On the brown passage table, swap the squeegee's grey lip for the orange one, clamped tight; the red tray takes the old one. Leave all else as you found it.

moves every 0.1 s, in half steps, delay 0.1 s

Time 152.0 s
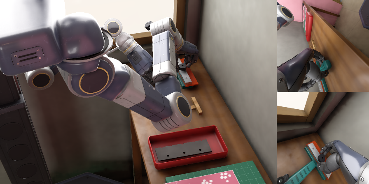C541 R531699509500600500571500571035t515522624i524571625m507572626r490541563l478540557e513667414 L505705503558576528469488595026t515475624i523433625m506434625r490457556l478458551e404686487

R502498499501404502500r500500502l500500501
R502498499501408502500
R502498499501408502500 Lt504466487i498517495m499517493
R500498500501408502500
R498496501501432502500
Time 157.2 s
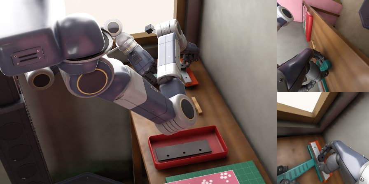C541 R531699509500600499556501583034t515522624i524571625m506571626r490541563l478540557e516666411 L505705503558576528469488595026t516475624i524433625m506434625r490457556l478458551e404686487

R502498499503408501500r500500502l501500501
R502498499501408502500
R502496499501408502500r500499501
R498496501501432502500l500499501
R498496501501470502500
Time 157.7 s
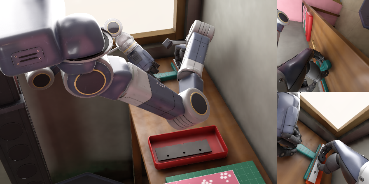C541 R532699509500600500470501595034t515522624i524571625m506571626r490541566l479540559e523658411 L505705503558576528469488594026t516475624i524433625m506434625r490457556l478458551e404686487

hold
hold
hold
R500498500500502500500t500504501i500496501m500495500
R498498501499504498500t500508501i500492501m500492500e504494498
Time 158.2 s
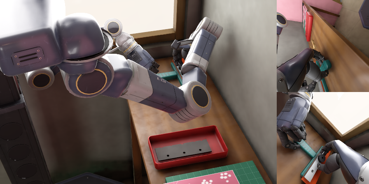C541 R532698509500600500458500591034t515522624i524571625m506571626r490540566l479539560e523656414 L505705503558576528469488594026t516475624i524433625m506434625r490457556l478458551e404686487

R498500501499506498500t501507499i499497500m500496499r500500499l500501499
R500500500500508500500t501516495i499493497m500492497r500500497l501501498
R499500498502510499500t502524491i498489496m499488495l501500497
R497498499502518499500t502525491i498488496m499488495r500500497l501500497
R499498498500548500500i498487496m499487495r500500497
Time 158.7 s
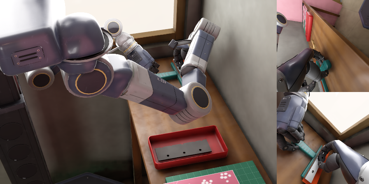C541 R532699509500600500463500593022t515529624i524566625m506566625r490540564l479539558e524656412 L505705503558576528469488594026t516475624i524433625m506434625r490457556l478458551e404686487

R499498498500576500500t503524492m500487495r500500497l500500498 Lt502466487
R499498498500588500500r500500497l500500498
R497498499500590500500r500500497l500501498
R497498499500594500500
R498498501500598500500r500501498l500501498e477514539
